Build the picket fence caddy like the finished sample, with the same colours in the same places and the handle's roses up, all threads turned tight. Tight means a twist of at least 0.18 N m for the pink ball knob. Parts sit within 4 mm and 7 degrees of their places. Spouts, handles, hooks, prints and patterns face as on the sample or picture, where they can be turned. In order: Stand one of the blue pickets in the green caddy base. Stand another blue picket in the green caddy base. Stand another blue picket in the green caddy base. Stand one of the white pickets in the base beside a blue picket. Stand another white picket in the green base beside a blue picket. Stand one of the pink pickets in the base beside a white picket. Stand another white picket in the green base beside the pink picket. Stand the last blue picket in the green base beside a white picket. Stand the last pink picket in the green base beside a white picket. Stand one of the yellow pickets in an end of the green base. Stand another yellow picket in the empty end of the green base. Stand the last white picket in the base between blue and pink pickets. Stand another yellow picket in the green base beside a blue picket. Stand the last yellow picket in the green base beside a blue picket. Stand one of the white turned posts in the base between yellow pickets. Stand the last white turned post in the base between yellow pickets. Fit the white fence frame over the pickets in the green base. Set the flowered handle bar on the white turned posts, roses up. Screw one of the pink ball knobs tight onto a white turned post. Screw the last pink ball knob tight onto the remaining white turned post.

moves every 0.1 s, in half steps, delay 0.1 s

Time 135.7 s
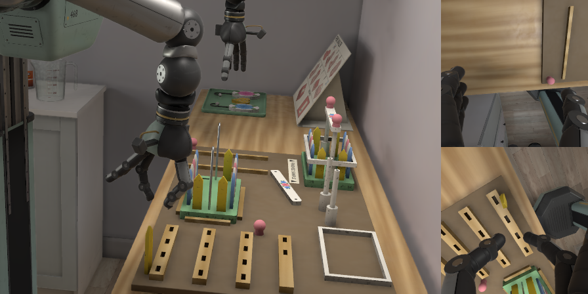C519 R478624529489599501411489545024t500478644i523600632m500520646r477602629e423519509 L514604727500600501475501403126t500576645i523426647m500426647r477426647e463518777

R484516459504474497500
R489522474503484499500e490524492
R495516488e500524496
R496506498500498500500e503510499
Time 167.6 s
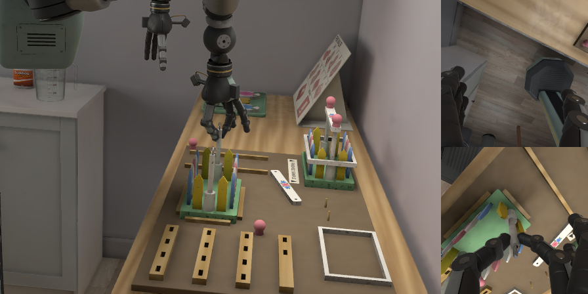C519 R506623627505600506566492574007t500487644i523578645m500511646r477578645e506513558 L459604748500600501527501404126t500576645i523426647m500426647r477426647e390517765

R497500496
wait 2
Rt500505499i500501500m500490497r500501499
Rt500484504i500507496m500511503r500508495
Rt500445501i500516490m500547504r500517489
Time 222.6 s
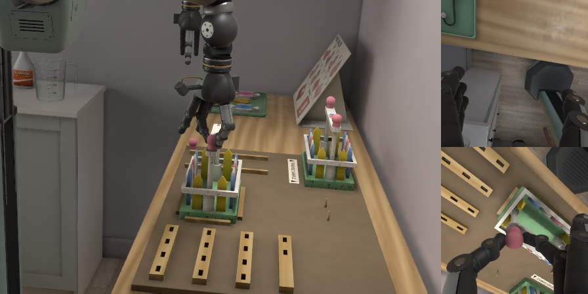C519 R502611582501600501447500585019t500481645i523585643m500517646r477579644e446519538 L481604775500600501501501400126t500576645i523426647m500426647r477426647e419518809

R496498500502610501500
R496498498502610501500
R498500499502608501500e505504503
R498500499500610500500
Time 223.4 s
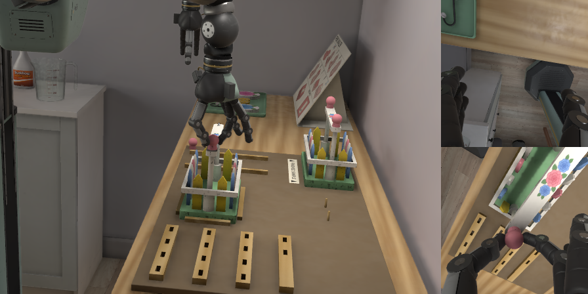C519 R502611582501600500588499548019t500481645i523585643m500517646r477578645e447518538 L481604775500600501501501400126t500576645i523426647m500426647r477426647e419517809

R498498499502606501500e504504502
R498498499500592500500
R497498501500572500500
R498498499501542498500
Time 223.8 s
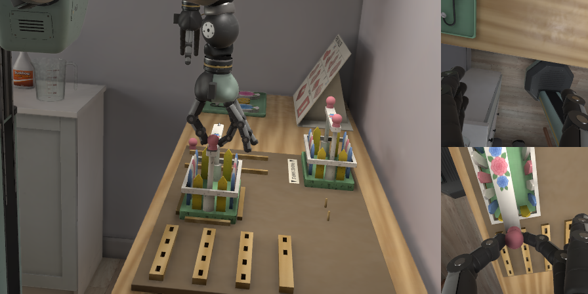C519 R502611582500600501597500474019t500481645i523585643m500517646r477578645e447520538 L481604775500600501501501400126t500576645i523426647m500426647r477426647e419518809

R498498499501516498500
hold
hold
R498498499500496500500t500521490m500469484
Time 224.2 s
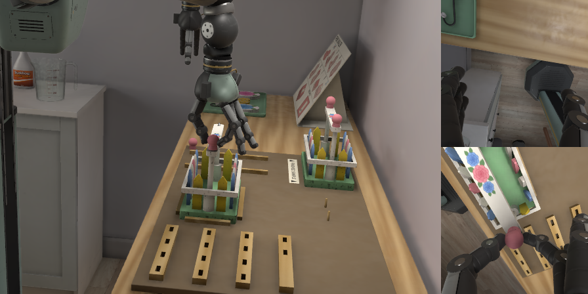C519 R502611582501600501590500456019t500481645i523585643m500517646r477578645e446521538 L481604775500600501501501400126t500576645i523426647m500426647r477426647e419518809

Rt500510497i500502499m500485495
R498498499500494500500t500499500i500501500m500500501
R497498501500492500500m500501500
R497500501498478499500
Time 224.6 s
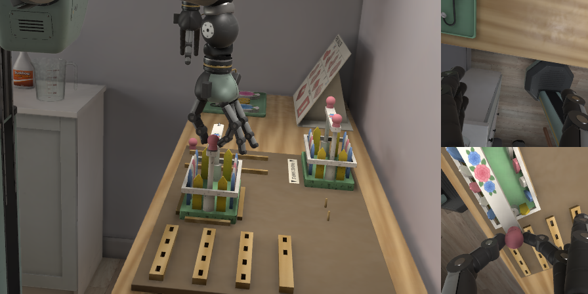C519 R502611582500600501591500459020t500480645i523585643m500518647r477578645e446520538 L481604775500600501501501400126t500576645i523426647m500426647r477426647e419518809

R498500499498458499500t500500499i500499500m500500499e504492505
R498500499500428500500t500498500i500502499m500501500r500503499
R497498501500404500500t500494500i500504497m500506500r500507497
R497498501500392500500t500493500i500511492r500515492e504492505
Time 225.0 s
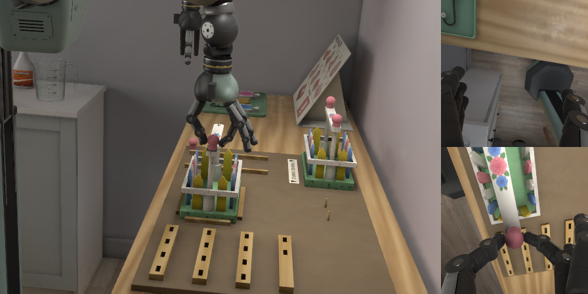C519 R502611582500600501599500489024t500478645i523585642m500519646r477579645e447519538 L481604775500600501501501400126t500576645i523426647m500426647r477426647e419518809

R497498501500392500500t500495500i500507495r500515491
R497498501498390499500t500498500i500514490r500513491e505486507
R496498500498390499500r500510492
R498498499500390500500i500507494r500508494
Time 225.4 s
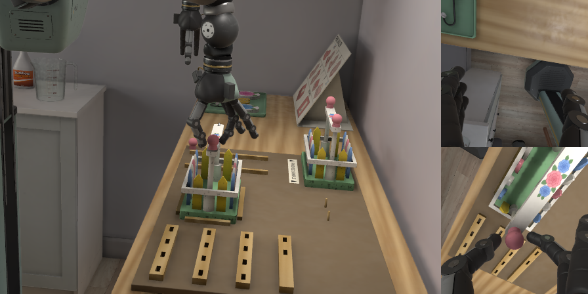C519 R502611582500600501576499564035t500473645i523592638m500525646r477594636e447518539 L481604775500600501501501400126t500576645i523426647m500426647r477426647e419518809

R496500498500390500500i500504497e501490503
R496500498498392499500i500504496
R498498499498392499500i500506495r500501499
R498498499500390500500i500504496e503490506
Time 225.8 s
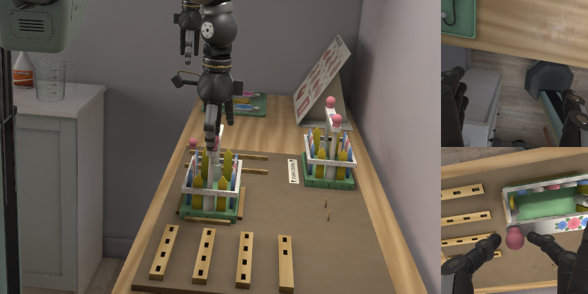C519 R502611582501600501506499600035t500473645i523598634m500525646r477602630e447516539 L481604775500600501501501400126t500576645i523426647m500426647r477426647e419517809

R498498499500392500500i500504496
R496498500498390499500
R496498500498390499500e505488507
R498498499500390500500
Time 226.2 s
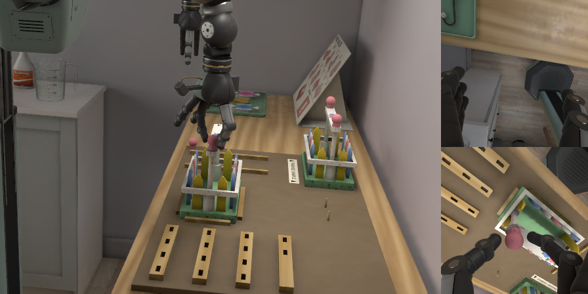C519 R502611582500600501431500572035t500473645i523601630m500525646r477602629e446514540 L481604775500600501501501400126t500576645i523426647m500426647r477426647e419518809

R498498499500392500500
R497500496498392499500
R499498497498390499500e501504498
R498498499500390500500
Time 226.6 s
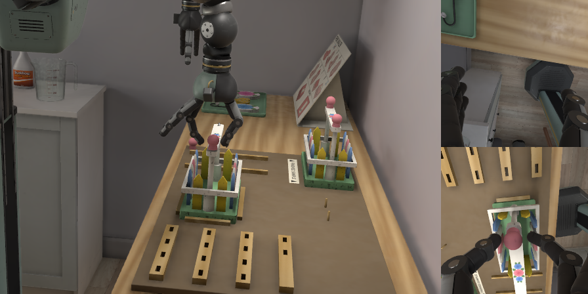C519 R502611582500600501400500499035t500473645i523602629m500525646r477603629e446512540 L481604775500600501501501400126t500576645i523426647m500426647r477426647e419518809

R498500499500390500500
R498500499498390499500
R498498499498390499500
R498498499500392500500
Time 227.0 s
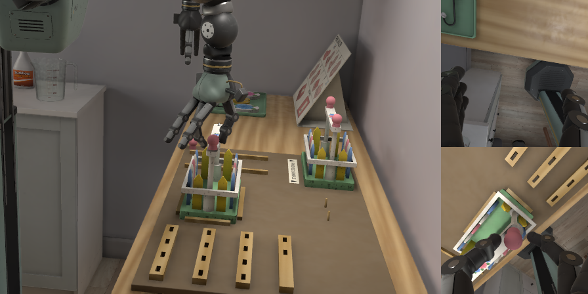C519 R502611582500600501433501426035t500473645i523602629m500525646r477603629e447512540 L481604775500600501501501400126t500576645i523426647m500426647r477426647e419518809

R498498499500390500500
R498498499498392499500
R498498499498392499500e505504503
R497498501500406500500
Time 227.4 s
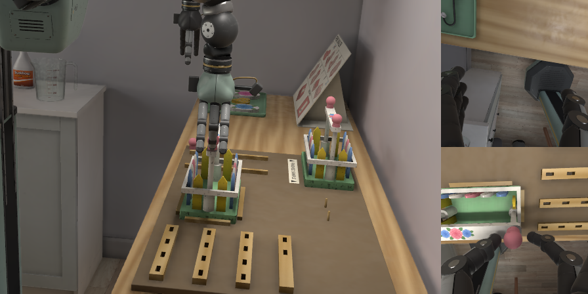C519 R502611582500600501507500400035t500473645i523602629m500525646r477603629e447511541 L481604775500600501501501400126t500576645i523426647m500426647r477426647e419518809

R497500501500426500500
R500498500500458500500
hold
hold
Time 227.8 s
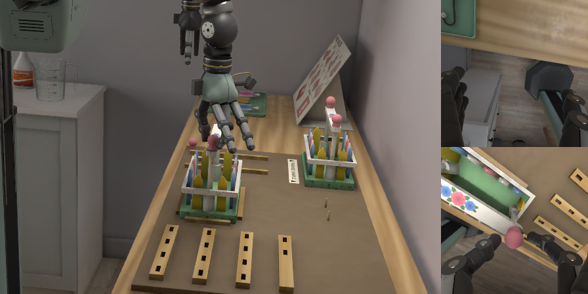C519 R502611582500600501558500419035t500473645i523602629m500525646r477603629e447511541 L481604775500600501501501400126t500576645i523426647m500426647r477426647e419518809

hold
R496500498501502498500t500503500m500497500
R496500498501504498500t500505500m500495500
R496498498500506500500
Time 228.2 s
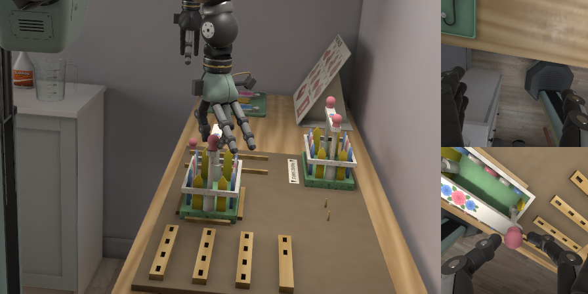C519 R502611582501600501558500419033t500474645i523602629m500524646r477603629e447512541 L481604775500600501501501400126t500576645i523426647m500426647r477426647e419518809

R497498501500506500500t500505500m500495500
R497500501500506500500t500505500m500495500
R497500501500510500500t500505500m500495500
R498498499500526500500t500501500m500499500
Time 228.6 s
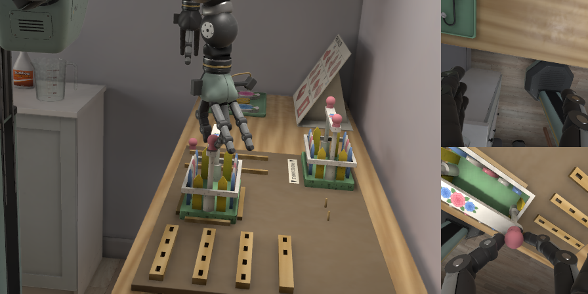C519 R502611582500600501554500416023t500479645i523602629m500519647r477603629e446512540 L481604775500600501501501400126t500576645i523426647m500426647r477426647e419518809

R496498498500544500500t500509497i500498502m500486495r500497502
R496500498500570500500t500517493i500496504m500473487r500494505
R498500499500594500500t500524489i500494505m500466481r500494505
R498498499502606501500i500494505r500494505
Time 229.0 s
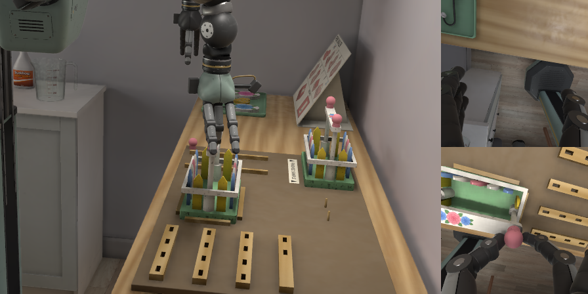C519 R502611582500600500515500401019t500480645i523600631m500516646r477599632e446513540 L481604775500600501501501400126t500576645i523426647m500426647r477426647e419518809

R498498499503608499500t500524489i500494505m500467482r500494505
R496498498500610500500i500494505r500493505e501506498
R496498498500610500500i500493505r500493504
R496498498500610500500r500493504
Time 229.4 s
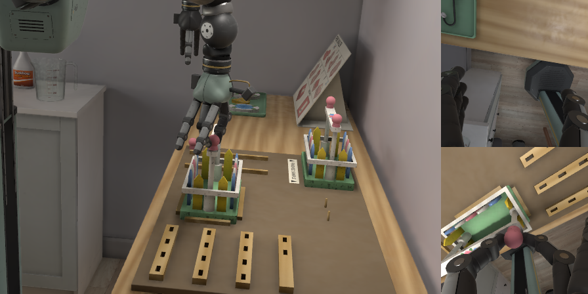C519 R502611582500600501439501420018t500480644i523593637m500516646r477592638e446516539 L481604775500600501501501400126t500576645i523426647m500426647r477426647e419518809

R496498498500610500500r500493504e503506499
R495498497502610501500i500496502r500493504
R494498499502608501500i500496503r500493504
R496498498500608500500i500495503r500494503e505504503
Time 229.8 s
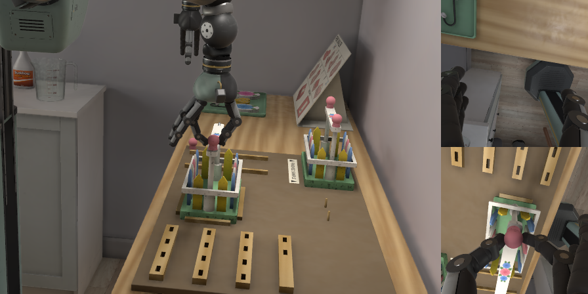C519 R502611582501600501401501490018t500480644i523587641m500516646r477583643e446518538 L481604775500600501501501400126t500576645i523426647m500426647r477426647e419517809

R496500498500610500500
R496500498502610501500i500501499
R495498497502608501500i500500499r500498500e504496505
R495498497502608501500i500499500e503486506
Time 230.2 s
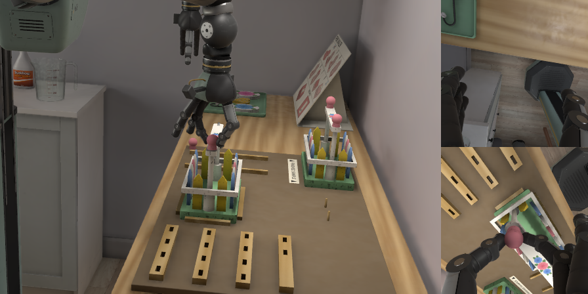C519 R502611583501600501424500565018t500481644i523585642m500516646r477579645e446520538 L481604775500600501501501400126t500576645i523426647m500426647r477426647e419518809

R495500497502610501500i500497502
R495500497501608503500i500495502
R496500498501608503500e507504504
R496500498500608500500i500498501
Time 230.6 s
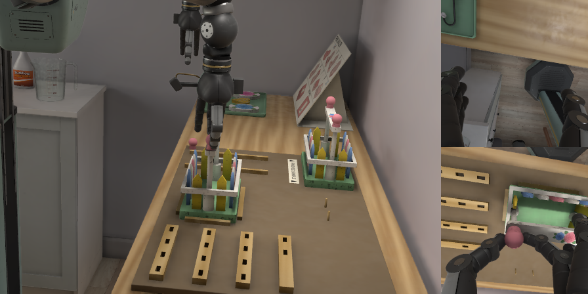C519 R502611582500600501495499600018t500481644i523580644m500516646r477577645e446519538 L481604775500600501501501400126t500576645i523426647m500426647r477426647e419518809

R497500501500610500500i500498501e504492505
R497498501502610501500
R497498501502608501500e504498502
R496498500500610500500
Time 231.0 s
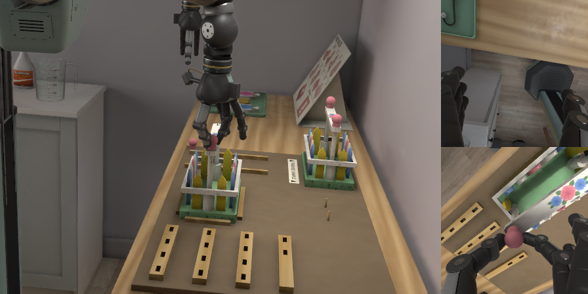C519 R502611582500600501569499572018t500481644i523578645m500516646r477577645e447519538 L481604775500600501501501400126t500576645i523426647m500426647r477426647e419518809

R497498501500610500500
R497498501501608498500e502506501
R497498501501604498500
R496498500502592501500e502500501
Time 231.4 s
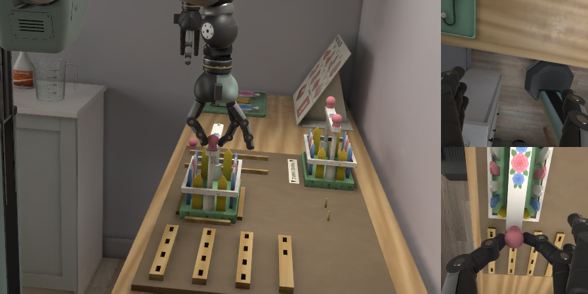C519 R502611582501600501600499499018t500481644i523578645m500516646r477577645e447520538 L481604775500600501501501400126t500576645i523426647m500426647r477426647e419518809

R497498501502574501500e504488505
R498498499500544500500
hold
hold
